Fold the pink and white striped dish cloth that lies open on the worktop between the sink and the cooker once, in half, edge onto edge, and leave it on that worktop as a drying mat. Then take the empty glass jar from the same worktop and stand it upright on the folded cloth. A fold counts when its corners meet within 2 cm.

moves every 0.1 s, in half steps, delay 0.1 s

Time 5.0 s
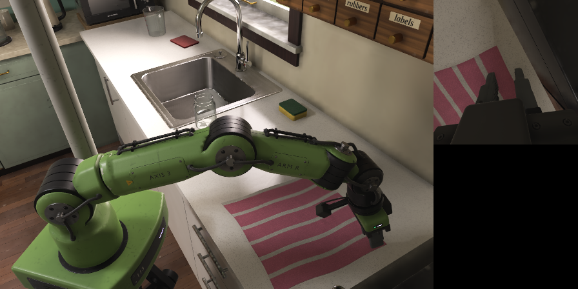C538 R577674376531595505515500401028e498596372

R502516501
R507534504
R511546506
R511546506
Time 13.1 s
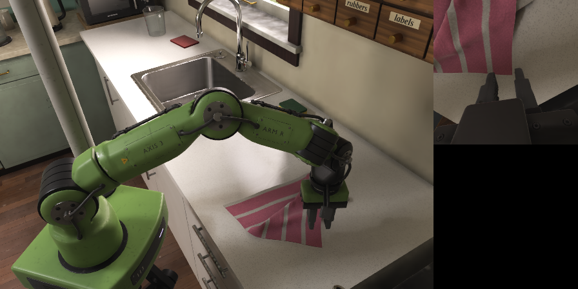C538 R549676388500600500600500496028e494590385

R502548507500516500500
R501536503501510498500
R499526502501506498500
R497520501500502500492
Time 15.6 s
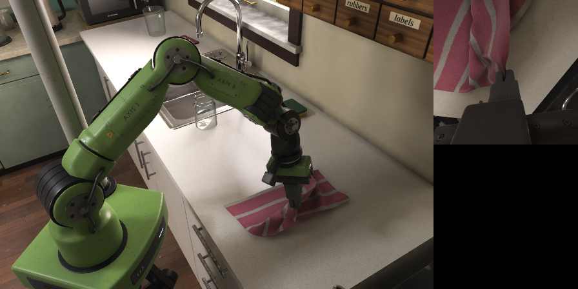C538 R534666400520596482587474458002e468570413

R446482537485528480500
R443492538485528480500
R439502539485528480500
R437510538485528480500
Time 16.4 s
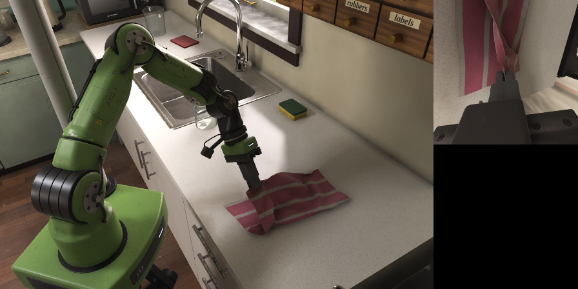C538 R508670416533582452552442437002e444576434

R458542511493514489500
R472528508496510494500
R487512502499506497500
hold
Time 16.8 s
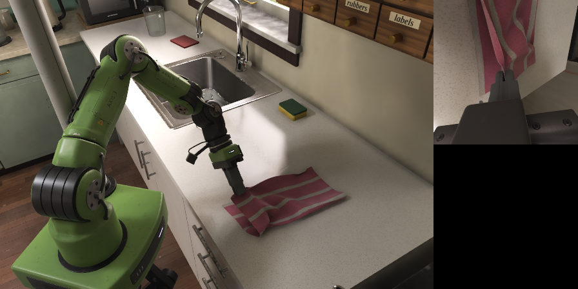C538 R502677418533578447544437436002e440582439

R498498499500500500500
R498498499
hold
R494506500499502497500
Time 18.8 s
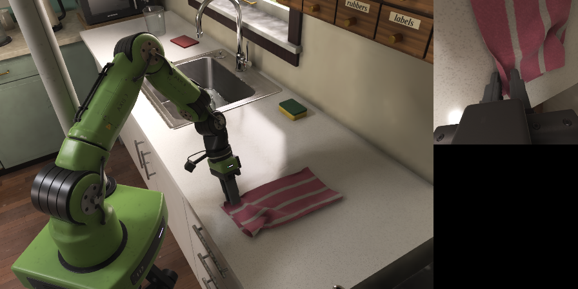C538 R498685420518593468546463419016e453576429

R489500520532500517503
R485480527527500513500
R482448528518502508525
R480418516514504503500
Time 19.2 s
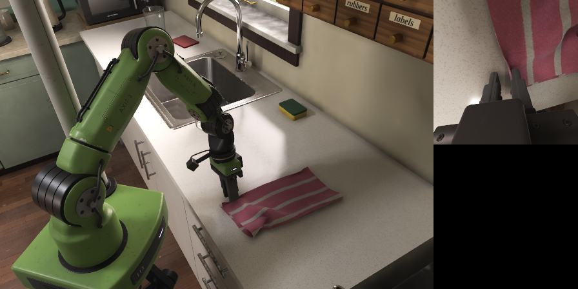C538 R496681425509599486548483414033e457568421

R481400494511506499528
R482394479511508497500
R483396475512510496515
R484414478509508497500
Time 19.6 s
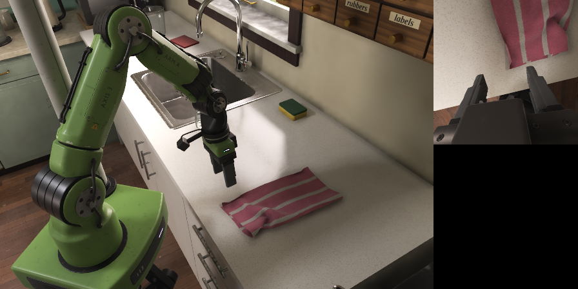C538 R492658422511599495543491410070e449552407

R487436483507506498500
R492462491
hold
hold
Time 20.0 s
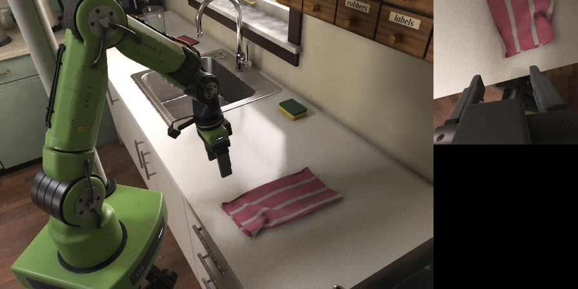C538 R491652420511599497541493409070e444547400

hold
hold
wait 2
R499498496
hold
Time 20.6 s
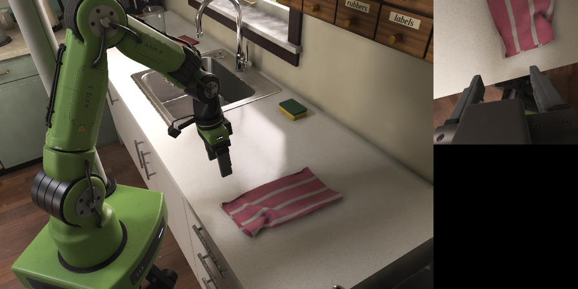C538 R491652420511599497541493409070e444547400

R499498497
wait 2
R494496517503496499500
R491494541505488497506
R485492571508478496500
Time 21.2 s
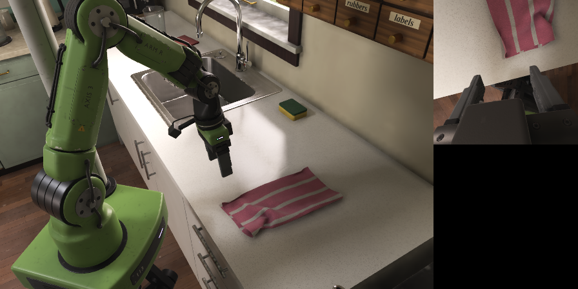C538 R490652424512599499544494410070e444547401

R480490592508470494510e484510528
R477488606510468495500e484512535
R475488614513466494514
R477488615513466494500
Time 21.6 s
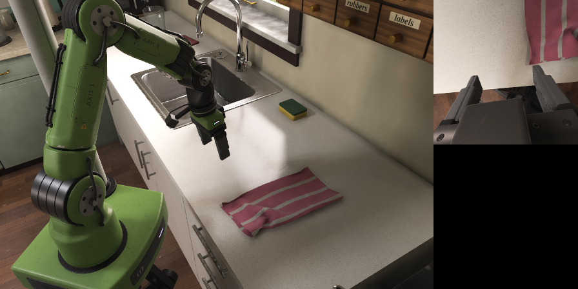C538 R487650442514599507560497420085e441549407

R477488615511464493505
R477488613511464493500
R476488612513466494504
R476490612512468496500
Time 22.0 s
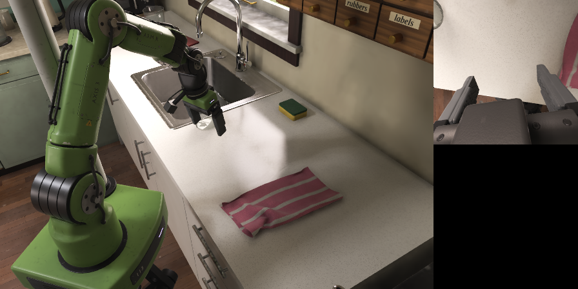C538 R481648469515597519580500440094e440554415

R476492612510470495500
R475496614508474494500
R476500612508478496500
R477504606508482496500
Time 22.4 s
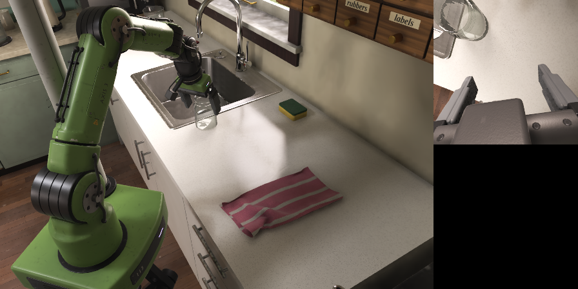C538 R477647489514595527589500455094e441563425

R478506598507484498500
R483506577505488497500
R489502551
R494500523503498499500
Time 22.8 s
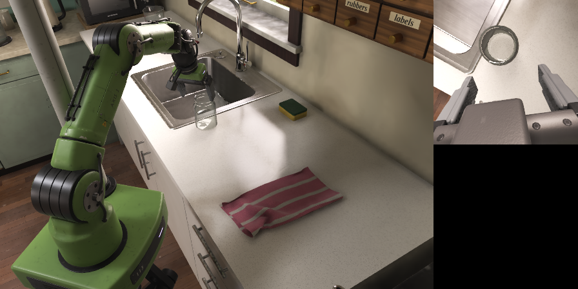C538 R473649508512594531593500464094e442574433

hold
hold
hold
hold
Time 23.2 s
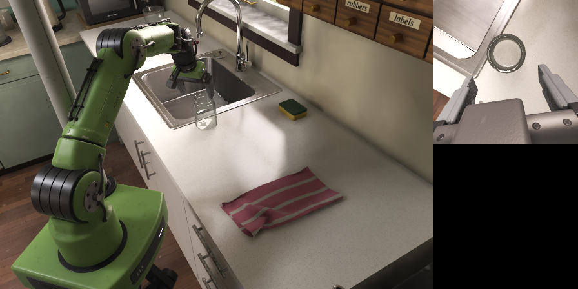C538 R472649510512594532594500465094e442574433

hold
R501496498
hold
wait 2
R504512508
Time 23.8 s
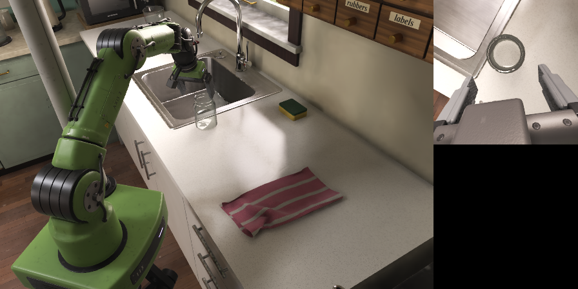C538 R473649510512594532593500465094e442574433

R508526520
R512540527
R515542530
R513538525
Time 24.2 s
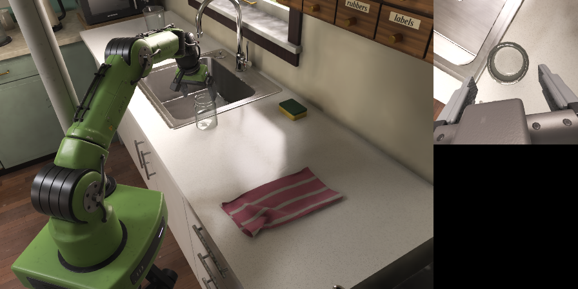C538 R475656515512594531593500464094e445584438

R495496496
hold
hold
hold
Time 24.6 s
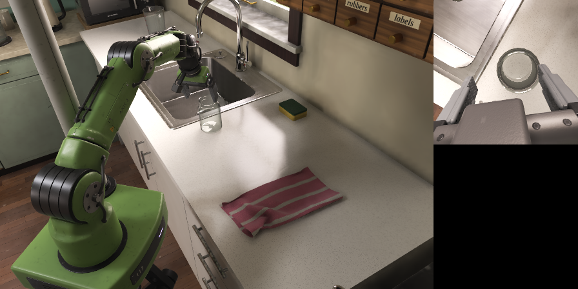C538 R475656515513594531593499464094e444583438

hold
R501492496
R508484494501502503500
R518488491501504503500
R522506490
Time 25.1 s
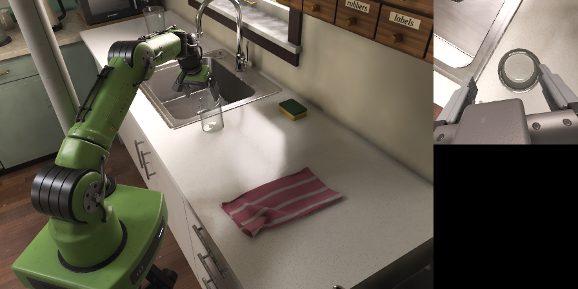C538 R477654514513594532593500463094e446583437

R518522496501502503500
R510526501
R501528504
R499522504
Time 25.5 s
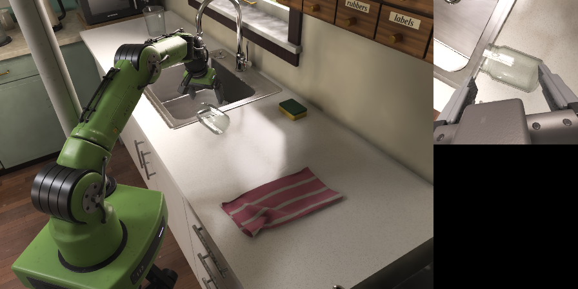C538 R480659515512594532593501462094e448587438

R500512500
R499502497
hold
hold
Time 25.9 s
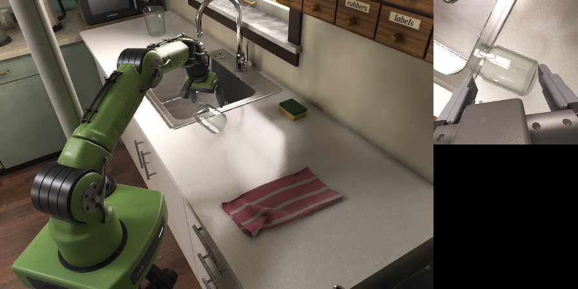C538 R480662515512594532593501462094e448588438

hold
hold
hold
hold
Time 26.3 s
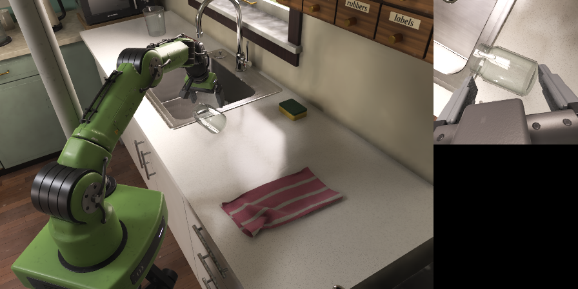C538 R480661515512594532593501462094e448588438

hold
R499496497504526508500
R499496497507554517500
R499498497510580527500
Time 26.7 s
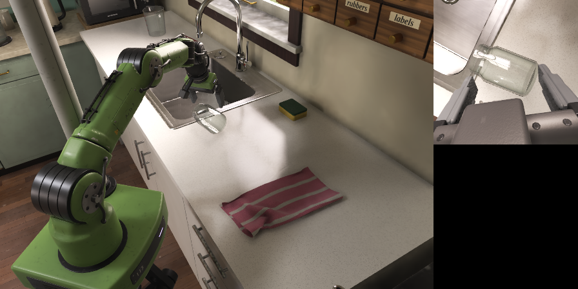C538 R480661515512594532587505452094e448588438

R499498497513596532500
R497498497515606537500
R497496497515608537500
R499496497515608537500
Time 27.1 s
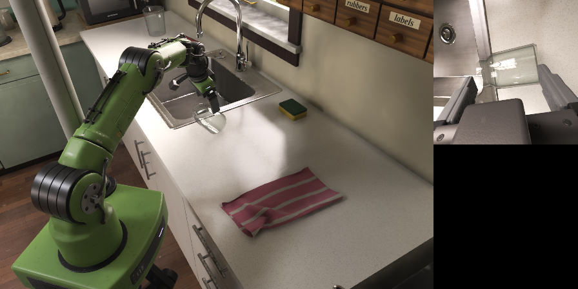C538 R480661515512594532524528407094e450588438

R499498497514606534500
R499498497513598532500
R497500497510584527500
R489506494506562513500
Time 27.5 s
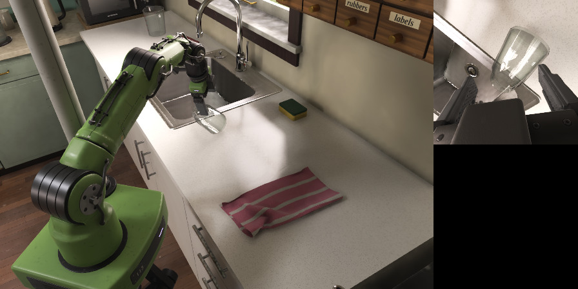C538 R480661515512594531452533419094e450591438

R480514491501544498500
R473518491499532491500
R475516492497526491500
R485510493498516493500
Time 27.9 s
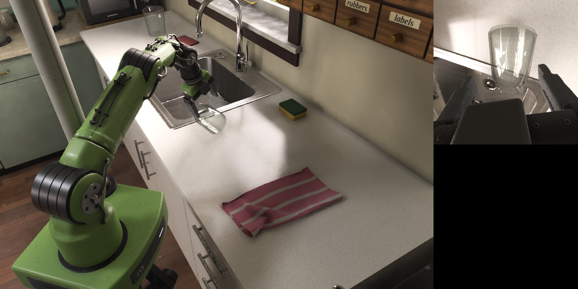C538 R476665514522594527434535433094e445591441

hold
hold
hold
hold
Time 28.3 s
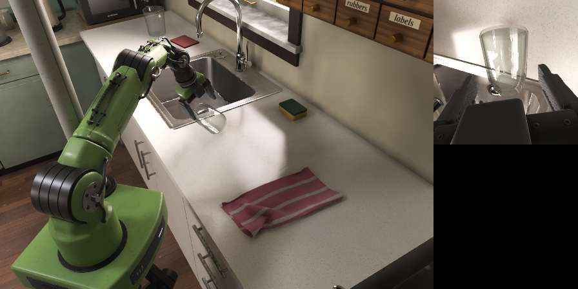C538 R475666514525593526432536436094e443592441

R498514506
R499530515
R502540520
R504538518500500500500
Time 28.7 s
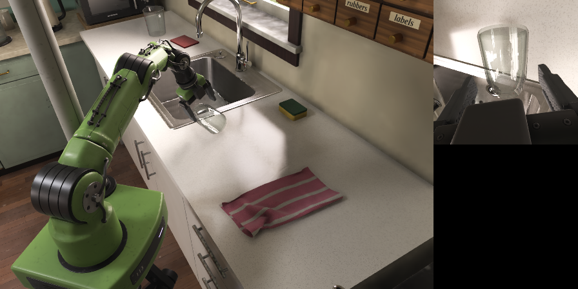C538 R476671517525594525432535436094e442599444

R506536513
R505532510
R506528508
R504524506
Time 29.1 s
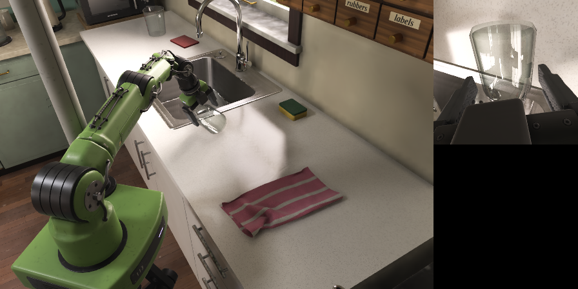C538 R477678519525594525432535436094e440612446

R503514503
R501504498
hold
R497496495500500500491
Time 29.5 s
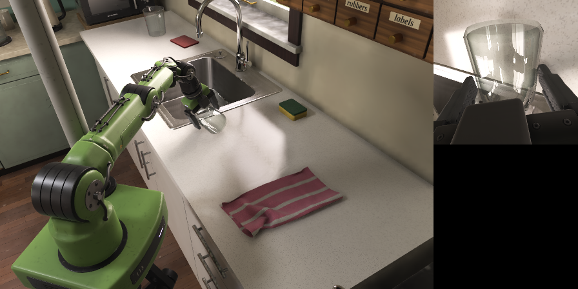C538 R477681521525594525432535436094e440616447

hold
hold
hold
hold
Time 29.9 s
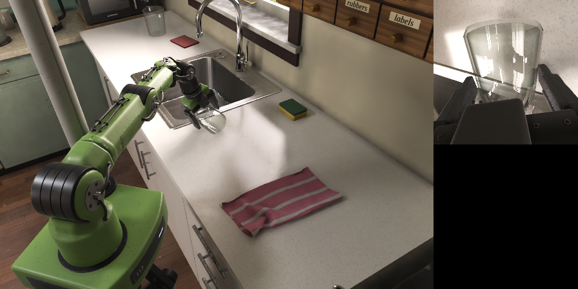C538 R477681521525594525432535436089e440616447

R500498494500500500491
hold
hold
hold
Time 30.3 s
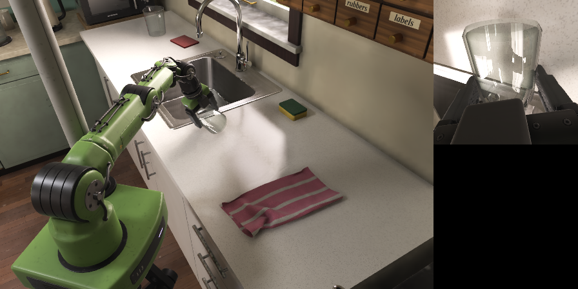C538 R477681521525594525432535436083e440616447

R497498495500500500491
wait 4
R498498493
R499498491
hold
R498498493500500500500
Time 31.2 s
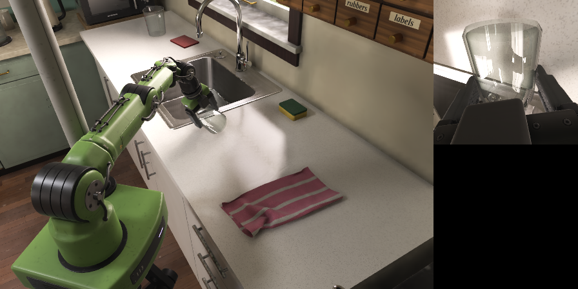C538 R477681520525594525432535436083e440615447

hold
R498496493
R501482490502500501500
R503464484506502502500
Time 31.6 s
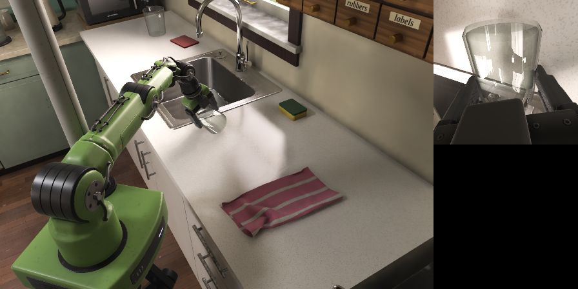C538 R478680520525594525432535436083e440613446

R507440479508502503500
R513428468509504505500
R522438453516504508500
R530456440524506510500
